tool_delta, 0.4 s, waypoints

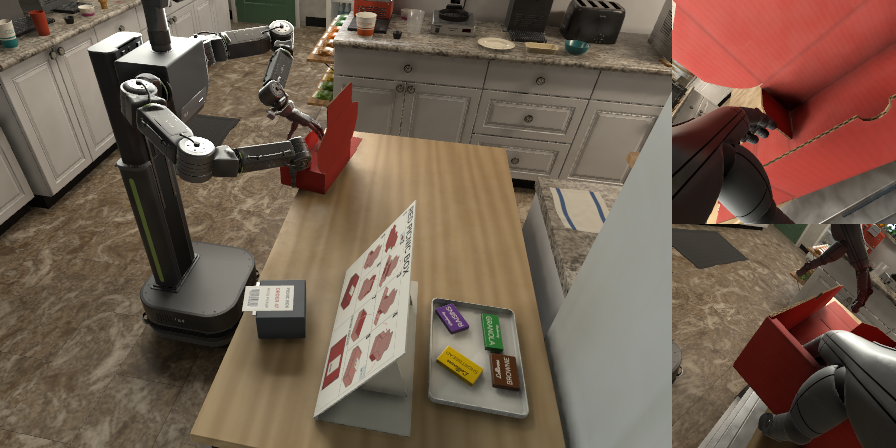R -115 845 1258, -10 99 5, 10 -4 99, 32, tips 12 17 104, 18 61 105, 3 62 105, -11 62 102, -23 64 91. L -92 814 1479, 12 99 -2, -99 13 11, 81, tips 13 22 97, 18 -101 97, 3 -101 98, -11 -101 95, -24 -98 78. Base. Camera 1757, 2 63 77, 100 -3 0

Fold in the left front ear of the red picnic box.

R500500500t500500500i500500500m500500500r500500500l500500500 L487499501497501527500t500500500i500500500m500500500r501499500l500500500 B500500500
